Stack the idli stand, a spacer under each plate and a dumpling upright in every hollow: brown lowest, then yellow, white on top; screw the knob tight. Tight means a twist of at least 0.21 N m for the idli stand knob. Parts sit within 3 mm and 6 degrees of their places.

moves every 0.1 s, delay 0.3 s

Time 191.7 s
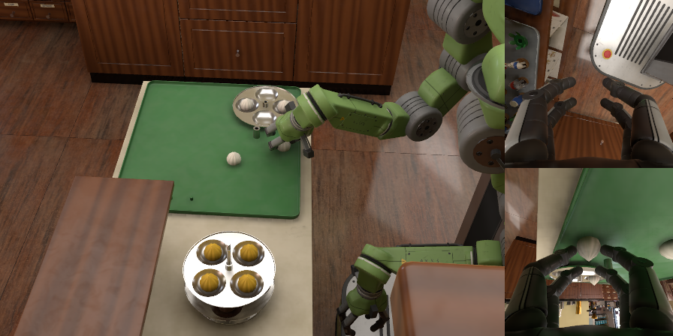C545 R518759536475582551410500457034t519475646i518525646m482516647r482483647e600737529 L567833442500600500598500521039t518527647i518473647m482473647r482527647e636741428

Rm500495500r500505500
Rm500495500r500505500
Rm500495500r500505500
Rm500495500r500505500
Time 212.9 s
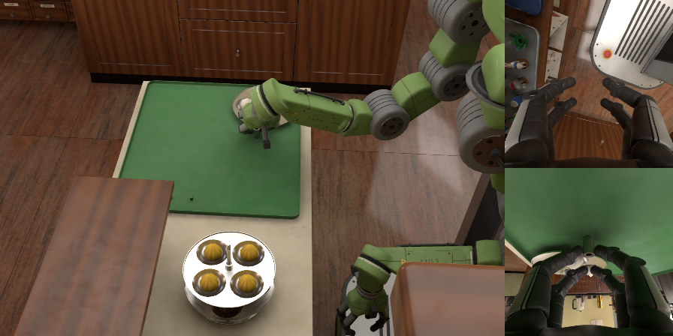C545 R502758547489579560402500482016t519484647i518516647m482509647r482492647e580733526 L566833442500600500598500521039t518527647i518473647m482473647r482527647e636741428

Rm500492496
hold
hold
R501490500
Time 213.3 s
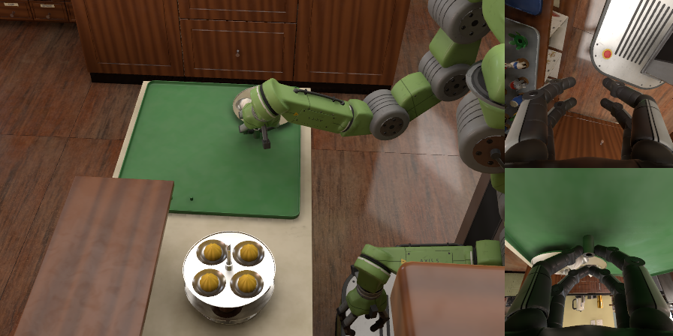C545 R502758547489579560402500482013t519486646i518515646m482506646r482494646e580733526 L566833442500600500598500521039t518527647i518473647m482473647r482527647e636741428

R501480500
R501474500501500500500
R500472499
R500473492500498500500
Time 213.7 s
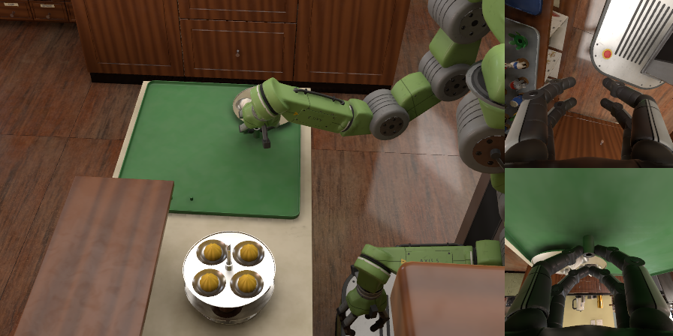C545 R502756547489579560402500482013t519486646i518515646m482506646r482494646e579732526 L566833442500600500598500521039t518527647i518473647m482473647r482527647e636741428

R499476484500496500500
R498481472500493500500
R496485462500489500500e501487487 Le500501500
R495486455500487500500e502485486 Le501501500
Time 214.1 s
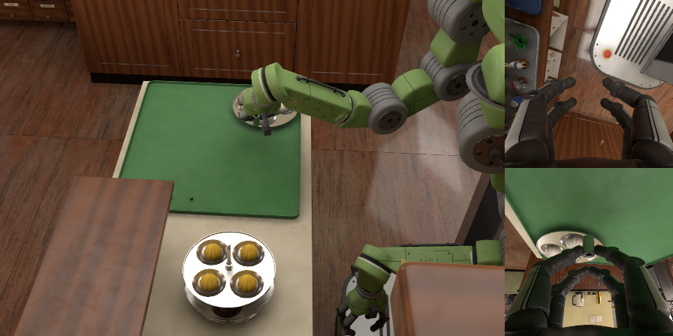C545 R501745546488579560402500480013t519486646i518515646m482506646r482494646e577727525 L566833442500600500598500521039t518527647i518473647m482473647r482527647e636741428

R495485452500486500500e499487484
R495485451500486500500e497490482
R495486451500486500500e496491481
R495487452499486500500e495491481
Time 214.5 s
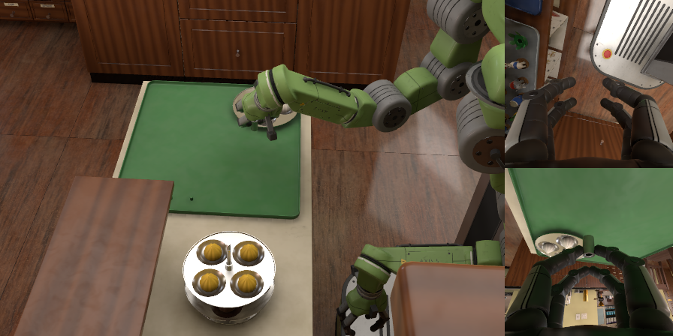C545 R499738530479579558406500466013t519486646i518515646m482506646r482494646e577721520 L567833442500600500598500521039t518527647i518473647m482473647r482527647e636741428

R495486452499487500500e494491480
R496486452499487500500e494491479
R496486452499486500500e495490478
R495485452499486501500e495489479
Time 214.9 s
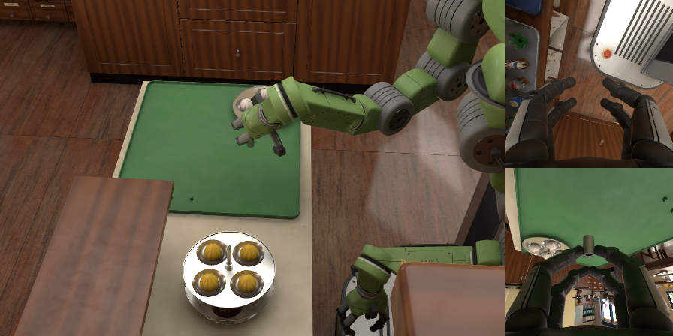C545 R496731508468579553415501447013t519486646i518515646m482506646r482494646e575716511 L566833442500600500598500521039t518527647i518473647m482473647r482527647e636741428

R495485452499486501500
R495486452500485500500
R495486453500484500500
R495487456499482501500
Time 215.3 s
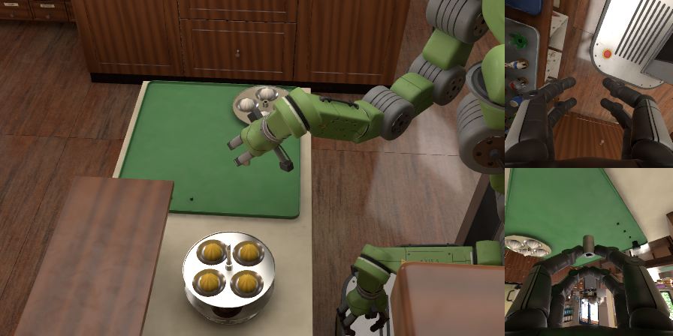C545 R492725483456579544430500429013t519486646i518515646m482506646r482494646e572710499 L566833442500600500598500521039t518527647i518473647m482473647r482527647e636741428

R495488460499482501500
R496489459499483500500
R495490457499485500500
R495490454499488501500
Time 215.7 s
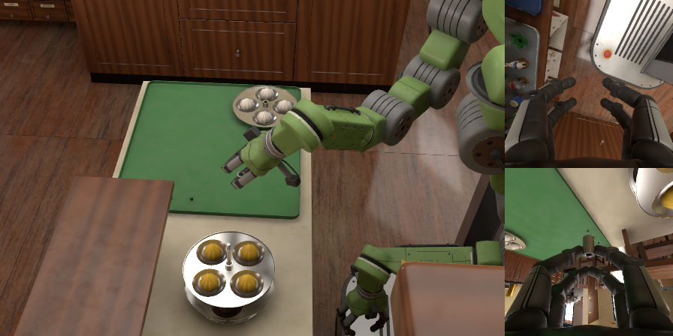C545 R490720464448579534446501416013t519486646i518515646m482506646r482494646e570706491 L566833442500600500598500521039t518527647i518473647m482473647r482527647e636741428

R494490452499491501500
R494492453499492501500
R495494458498492500500
R497496471498493500500
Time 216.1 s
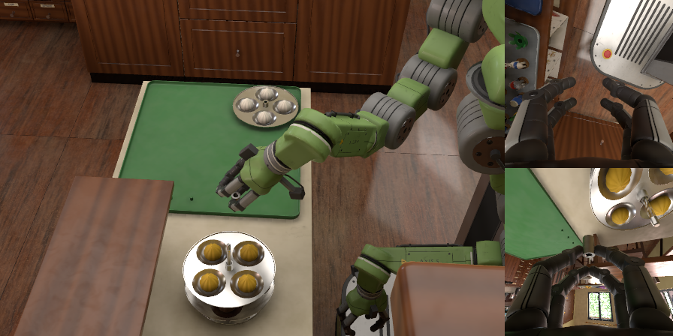C545 R486715442442579521467501406013t519486646i518515646m482506646r482494646e567698480 L566833442500600500598500521039t518527647i518473647m482473647r482527647e636741428

R499498484499495501500
R499500492499497501500
R500499496499498500500
R500498498
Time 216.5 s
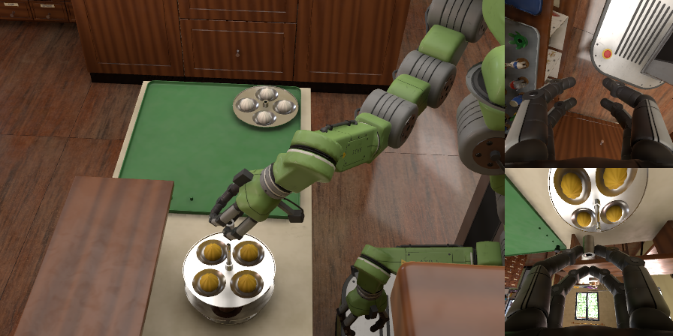C545 R484713425441579515477501403013t519486646i518515646m482506646r482494646e565690473 L566833442500600500598500521039t518527647i518473647m482473647r482527647e636741428

R500500499499499500500
R501500500
R501499501
hold
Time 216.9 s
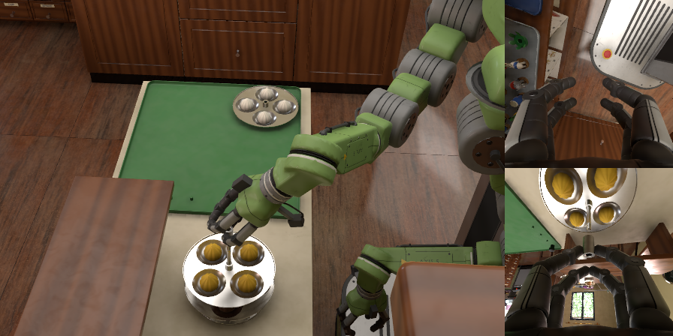C545 R484713423440579513479500402013t519486646i518515646m482506646r482494646e565690472 L566833442500600500598500521039t518527647i518473647m482473647r482527647e636741428

hold
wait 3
R502499502
hold
hold
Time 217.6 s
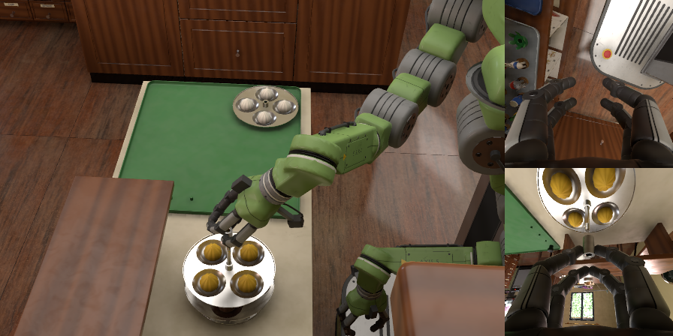C545 R483713423440579513479500402013t519486646i518515646m482506646r482494646e565690472 L566833442500600500598500521039t518527647i518473647m482473647r482527647e636741428

hold
R501505502
R501510502500500501500
R500509502
R500505501
